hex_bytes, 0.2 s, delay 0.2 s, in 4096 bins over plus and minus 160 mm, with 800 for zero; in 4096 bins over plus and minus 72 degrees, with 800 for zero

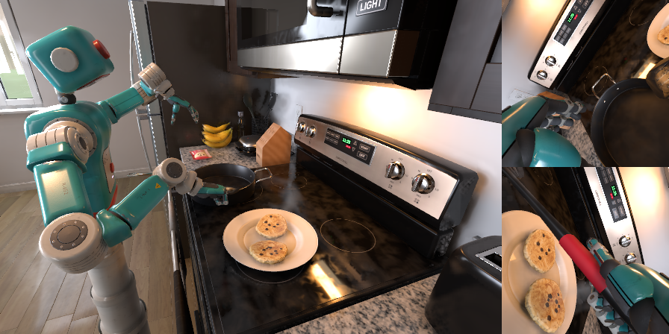R -71 345 522, 32 94 -8, 84 -25 48, 0, tips 44 64 51, 13 27 44, 3 25 41, -8 24 38, -17 25 35. L -219 187 803, 0 100 0, -94 0 -33, 63, tips 10 8 81, 14 -69 82, 3 -70 83, -8 -70 80, -19 -69 68. Camera 486, 0 40 92, 100 0 0

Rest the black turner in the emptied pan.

9F792D8AD7DE8427B1FFF8008008008008008008008008008008008008008008007F97FB801800800800000800800800800800800800800800800800800800800800
